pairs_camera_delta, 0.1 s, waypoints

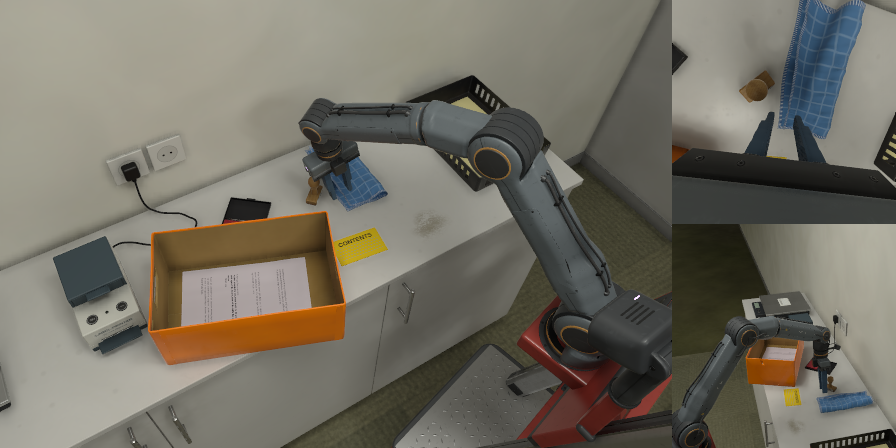R 11 -89 1475, 16 50 85, 85 -51 14, 36. Camera 1174, 1 -60 -80

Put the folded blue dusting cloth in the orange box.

position x=+4 y=-19 z=-5 rotation rx=-3.5 ry=-13.8 rz=-17.4
